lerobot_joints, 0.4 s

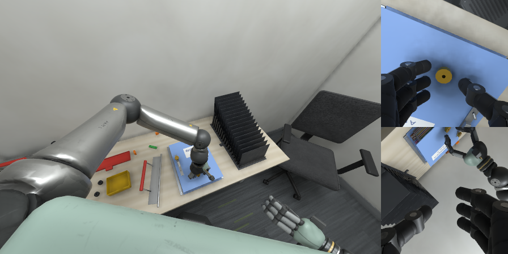R joints -14 97 -81 129 53 27 -9, 272 -277 239, 68 69 -26, -41 65 64, 32, tips 0 -26 145, 23 23 147, 0 24 147, -23 24 146. L joints 78 13 -112 104 -67 -20 138, 390 14 91, 4 -2 -100, -74 67 -4, 36, tips 0 28 145, 23 -26 146, 0 -26 146, -23 -26 146. Torso joints 854. Base. Head 10 50. Camera 129 10 797, 63 11 -77, 17 -98 0
{"right_j1.pos": -13.7, "right_j2.pos": 97.0, "right_j3.pos": -81.2, "right_j4.pos": 129.2, "right_j5.pos": 53.2, "right_j6.pos": 27.4, "right_j7.pos": -8.6, "right_grip.pos": 25, "right_thumb_x.pos": 0.0, "right_thumb_y.pos": -25.9, "right_thumb_z.pos": 144.6, "right_index_x.pos": 23.0, "right_index_y.pos": 23.3, "right_index_z.pos": 146.7, "right_middle_x.pos": 0.0, "right_middle_y.pos": 23.5, "right_middle_z.pos": 146.6, "right_ring_x.pos": -23.0, "right_ring_y.pos": 23.8, "right_ring_z.pos": 146.3, "left_j1.pos": 78.0, "left_j2.pos": 12.8, "left_j3.pos": -112.0, "left_j4.pos": 104.2, "left_j5.pos": -67.4, "left_j6.pos": -19.6, "left_j7.pos": 138.0, "left_grip.pos": 29, "left_thumb_x.pos": 0.0, "left_thumb_y.pos": 27.8, "left_thumb_z.pos": 144.9, "left_index_x.pos": 23.0, "left_index_y.pos": -25.9, "left_index_z.pos": 146.3, "left_middle_x.pos": 0.0, "left_middle_y.pos": -26.0, "left_middle_z.pos": 146.4, "left_ring_x.pos": -23.0, "left_ring_y.pos": -26.1, "left_ring_z.pos": 146.2, "t1.pos": 854.3, "forward.pos": 0.0, "left.pos": 0.0, "turn_left.pos": 0.0, "pan.pos": 10.1, "tilt.pos": 50.0}

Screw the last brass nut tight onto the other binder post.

{"right_j1.pos": -13.7, "right_j2.pos": 96.9, "right_j3.pos": -81.2, "right_j4.pos": 129.1, "right_j5.pos": 53.2, "right_j6.pos": 27.4, "right_j7.pos": -8.5, "right_grip.pos": 25, "right_thumb_x.pos": 0.0, "right_thumb_y.pos": -25.6, "right_thumb_z.pos": 144.5, "right_index_x.pos": 23.0, "right_index_y.pos": 23.1, "right_index_z.pos": 146.4, "right_middle_x.pos": 0.0, "right_middle_y.pos": 23.0, "right_middle_z.pos": 147.0, "right_ring_x.pos": -23.0, "right_ring_y.pos": 23.9, "right_ring_z.pos": 146.2, "left_j1.pos": 75.6, "left_j2.pos": 13.4, "left_j3.pos": -113.0, "left_j4.pos": 102.8, "left_j5.pos": -64.5, "left_j6.pos": -22.8, "left_j7.pos": 137.3, "left_grip.pos": 28, "left_thumb_x.pos": 0.0, "left_thumb_y.pos": 27.4, "left_thumb_z.pos": 144.9, "left_index_x.pos": 23.0, "left_index_y.pos": -26.3, "left_index_z.pos": 146.9, "left_middle_x.pos": 0.0, "left_middle_y.pos": -25.7, "left_middle_z.pos": 146.5, "left_ring_x.pos": -23.0, "left_ring_y.pos": -25.8, "left_ring_z.pos": 146.2, "t1.pos": 854.3, "forward.pos": 0.0, "left.pos": -0.1, "turn_left.pos": 0.0, "pan.pos": 10.1, "tilt.pos": 50.0}
